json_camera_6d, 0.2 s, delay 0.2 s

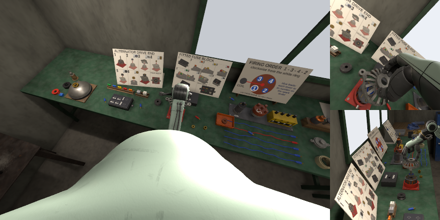R 87 -77 849, 1 48 88, 27 -85 46, 46, tips 19 25 148, 31 90 150, 7 92 150, -13 51 67. Camera 918, 0 -50 -87
{"arm": {"position": [0.087, -0.077, 0.849], "rotation": [-0.962, -0.238, 0.137, 0.275, -0.846, 0.458], "gripper": 0.046, "thumb": [0.019, 0.025, 0.148], "index": [0.031, 0.090, 0.150], "middle": [0.007, 0.092, 0.150], "ring": [-0.013, 0.051, 0.067]}}

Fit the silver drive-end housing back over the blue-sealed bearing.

{"arm": {"position": [0.086, -0.051, 0.893], "rotation": [-0.961, -0.238, 0.137, 0.275, -0.846, 0.457], "gripper": 0.032, "thumb": [0.022, 0.062, 0.137], "index": [0.028, 0.070, 0.145], "middle": [0.007, 0.073, 0.144], "ring": [-0.013, 0.051, 0.067]}}
